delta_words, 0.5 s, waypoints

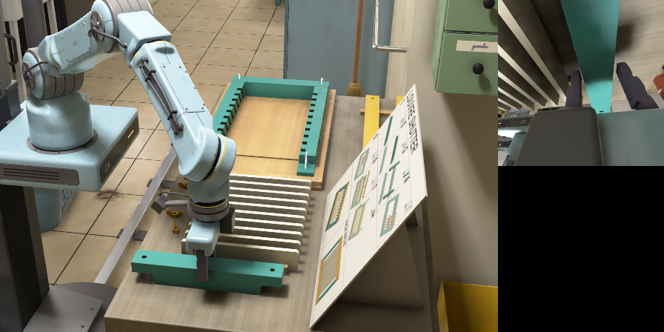R -66 731 1028, 0 100 0, -16 0 -99, 47. Base. Camera 773, 0 47 88, 100 0 0

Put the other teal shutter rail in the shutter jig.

R down 5 near 3 tipaway 0 close 40 B500500500
